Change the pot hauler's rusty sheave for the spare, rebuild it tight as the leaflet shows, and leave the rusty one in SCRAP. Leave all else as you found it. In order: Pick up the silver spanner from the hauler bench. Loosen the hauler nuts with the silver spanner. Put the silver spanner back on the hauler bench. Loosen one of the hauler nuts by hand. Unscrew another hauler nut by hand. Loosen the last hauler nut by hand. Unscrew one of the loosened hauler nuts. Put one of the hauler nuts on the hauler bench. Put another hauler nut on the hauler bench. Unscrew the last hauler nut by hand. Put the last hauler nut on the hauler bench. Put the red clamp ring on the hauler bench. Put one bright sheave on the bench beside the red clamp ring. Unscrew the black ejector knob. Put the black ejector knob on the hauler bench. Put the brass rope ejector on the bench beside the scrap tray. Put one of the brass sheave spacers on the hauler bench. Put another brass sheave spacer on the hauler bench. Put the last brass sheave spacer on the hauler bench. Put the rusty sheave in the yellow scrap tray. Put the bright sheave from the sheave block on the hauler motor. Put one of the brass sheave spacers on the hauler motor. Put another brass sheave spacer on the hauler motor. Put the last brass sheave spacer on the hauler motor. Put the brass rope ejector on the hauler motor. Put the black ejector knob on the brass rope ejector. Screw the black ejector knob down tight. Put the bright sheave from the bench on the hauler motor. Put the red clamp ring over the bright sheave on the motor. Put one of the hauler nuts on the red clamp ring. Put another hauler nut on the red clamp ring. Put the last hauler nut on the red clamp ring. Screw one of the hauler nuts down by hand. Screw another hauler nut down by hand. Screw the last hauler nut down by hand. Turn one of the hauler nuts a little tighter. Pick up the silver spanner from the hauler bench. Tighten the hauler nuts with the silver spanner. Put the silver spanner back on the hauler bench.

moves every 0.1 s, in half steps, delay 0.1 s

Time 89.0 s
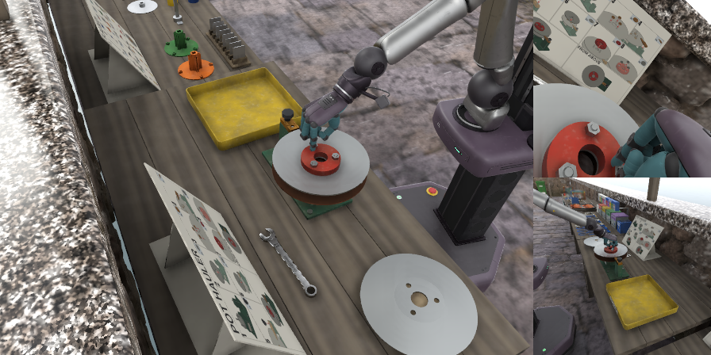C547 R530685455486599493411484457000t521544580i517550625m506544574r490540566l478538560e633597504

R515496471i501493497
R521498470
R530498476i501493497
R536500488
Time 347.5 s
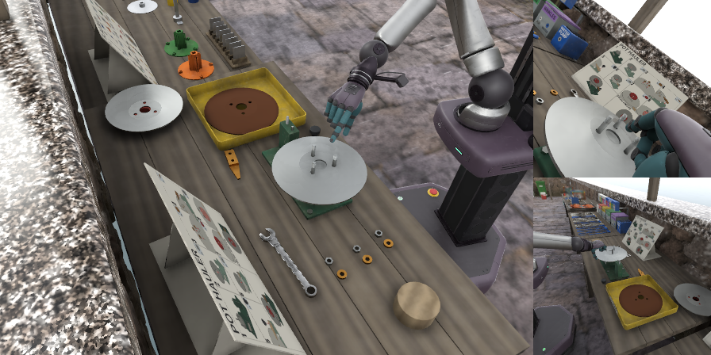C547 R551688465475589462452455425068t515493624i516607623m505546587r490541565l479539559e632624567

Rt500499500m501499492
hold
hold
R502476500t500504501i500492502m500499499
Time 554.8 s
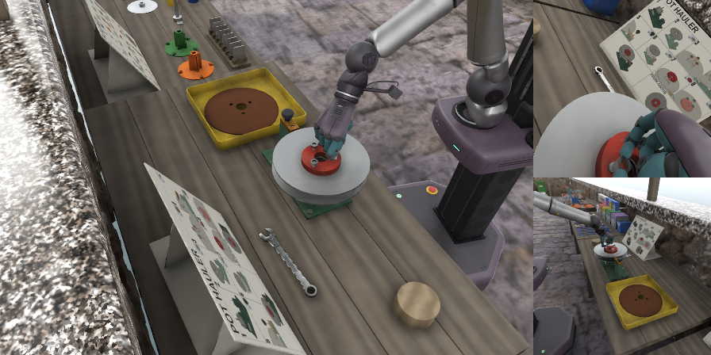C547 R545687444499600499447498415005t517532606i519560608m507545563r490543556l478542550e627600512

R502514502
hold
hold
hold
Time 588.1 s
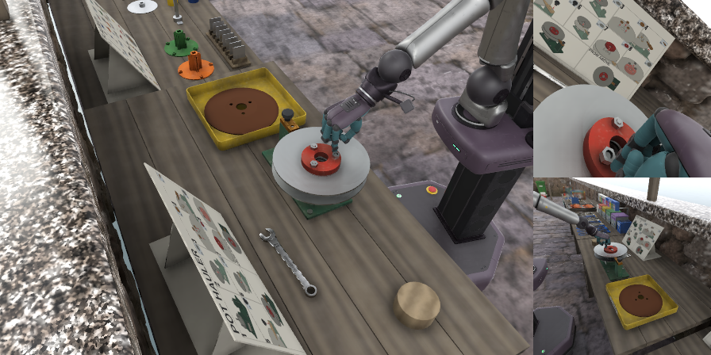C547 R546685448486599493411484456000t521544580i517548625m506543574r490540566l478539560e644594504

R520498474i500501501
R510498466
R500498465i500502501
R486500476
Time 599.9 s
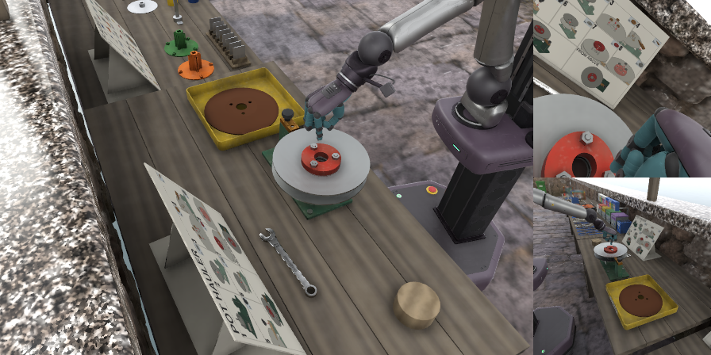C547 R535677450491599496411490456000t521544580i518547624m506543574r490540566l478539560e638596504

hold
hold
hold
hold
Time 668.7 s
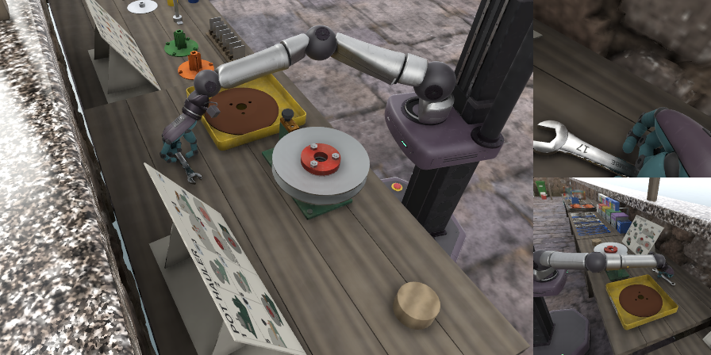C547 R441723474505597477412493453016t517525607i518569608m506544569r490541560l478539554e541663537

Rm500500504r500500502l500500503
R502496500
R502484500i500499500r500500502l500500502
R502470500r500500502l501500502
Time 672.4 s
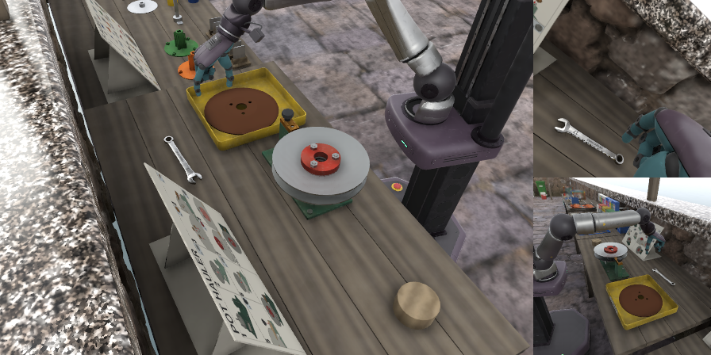C547 R467667488500600500412500453049t515503624i515590625m506543574r490540566l479539560e568620546

hold
hold
hold
hold
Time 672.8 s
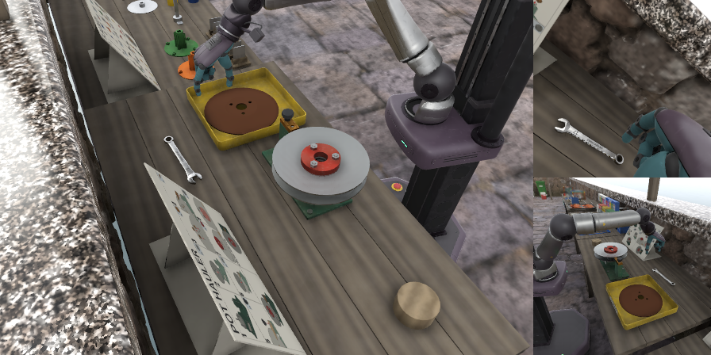C547 R467667487500600500412500453049t515503624i515590625m506543574r490540566l479539560e568620546

hold
hold
hold
hold
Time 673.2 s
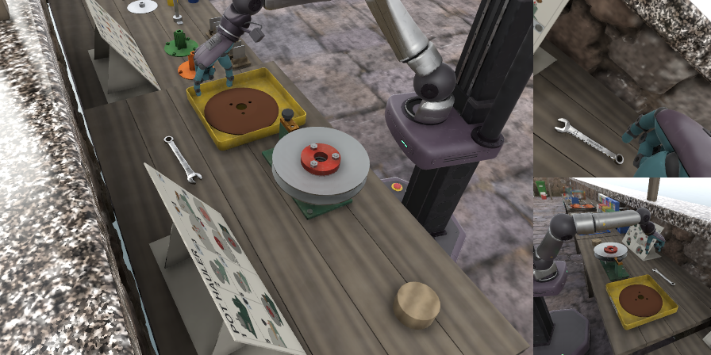C547 R467667487500600500412500453049t515503624i515590625m506543574r490540566l479539560e568620545

done
